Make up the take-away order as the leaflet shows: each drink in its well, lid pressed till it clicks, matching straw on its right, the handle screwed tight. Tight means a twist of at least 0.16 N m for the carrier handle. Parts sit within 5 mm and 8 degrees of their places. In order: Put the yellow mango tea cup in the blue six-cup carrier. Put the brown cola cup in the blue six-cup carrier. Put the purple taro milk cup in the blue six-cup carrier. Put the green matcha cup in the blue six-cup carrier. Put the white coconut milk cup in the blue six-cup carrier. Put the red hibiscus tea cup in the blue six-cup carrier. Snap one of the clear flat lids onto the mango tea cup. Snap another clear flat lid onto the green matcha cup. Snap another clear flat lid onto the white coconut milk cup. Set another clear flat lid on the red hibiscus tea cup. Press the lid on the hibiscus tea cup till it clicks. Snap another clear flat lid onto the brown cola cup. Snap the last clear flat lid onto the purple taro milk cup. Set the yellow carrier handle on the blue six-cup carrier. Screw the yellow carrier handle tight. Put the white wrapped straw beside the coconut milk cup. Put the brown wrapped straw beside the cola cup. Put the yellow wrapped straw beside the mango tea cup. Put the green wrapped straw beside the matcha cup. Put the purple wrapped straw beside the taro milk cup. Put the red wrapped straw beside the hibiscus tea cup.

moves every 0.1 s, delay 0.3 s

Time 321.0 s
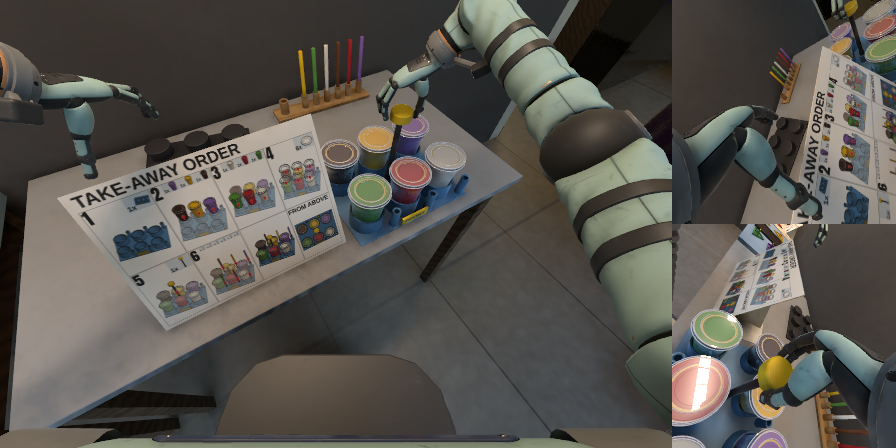C556 R536590378500600500400500499049t512507605i520569605m505569605e575556311 L429567327500600500476500403081t513524595i518398596m503397597e372529250 E500552

hold
Rt500501500i500495500m500496500
R501498498t500501500i500495500m500496500
Ri500495500m500496500
Ri499500500m500496500
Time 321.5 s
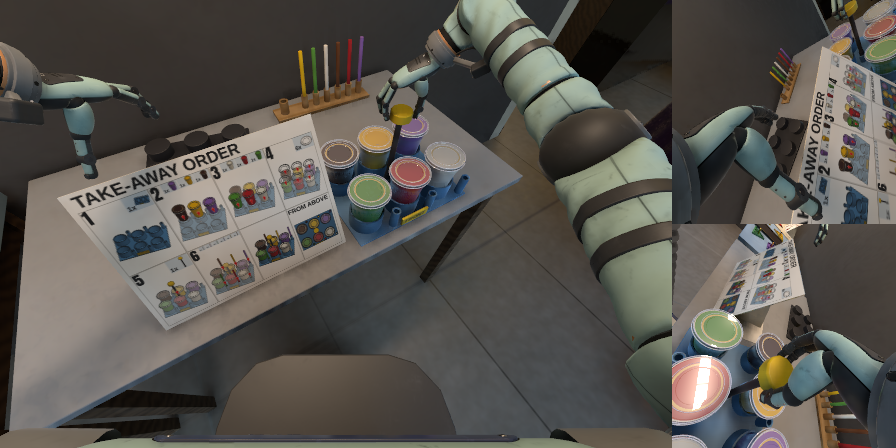C556 R535590378500600500400500499045t512508605i520565605m505566605e575556311 L428567327500600500476500403081t513524595i518398596m503397597e372529250 E500552

R501498499500510500500t501506500i499499500m500499500
R502499499500530500500t501512499i499496499m500498499
R503499499500545500500t501516499i500493499m500496499
R502499498500551501500
R501499498500552501500t502515498i499491498m500492498
R501499499500553501500
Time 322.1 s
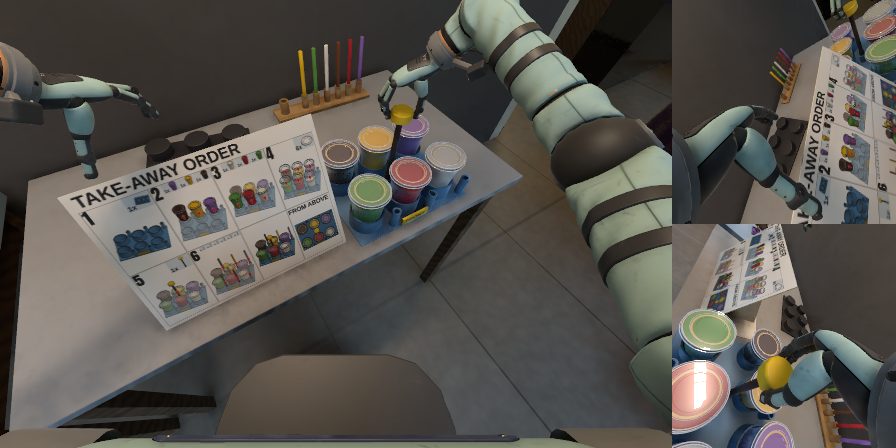C556 R536590378501600500404501529042t512509605i520563605m505564605e587560307 L429567327501600500476500403081t513524595i518398596m503397597e372529250 E500552

R501499499501553501500
R501499498501553500500i499491499
R501499498500553500500
R502499498500554500500
R501499498500554499500t504513498m499491498
